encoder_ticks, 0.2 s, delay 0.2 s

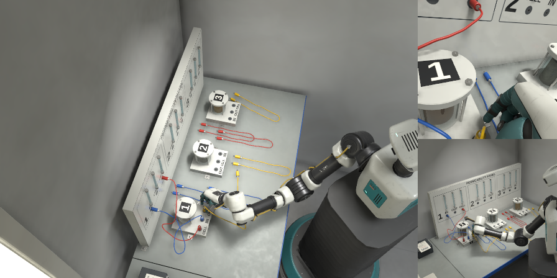R joints 32 7 76 -31 -82 92, 590 -395 75, 37 -2 -93, 2 -100 3, 17, tips 16 25 124, 15 69 125, 6 43 73, -10 41 64, -21 39 57. Torso joints 312. Base. Camera 909 232 1762, -26 -47 -85, -86 50 -1
2413,2132,2908,1694,1118,3095,17,16,25,124,15,69,125,6,43,73,-10,41,64,-21,39,57,312,0,0,2048

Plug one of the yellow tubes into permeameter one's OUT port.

2412,2132,2903,1695,1123,3098,12,15,30,124,16,65,125,6,44,73,-10,41,65,-21,39,59,312,0,0,2048
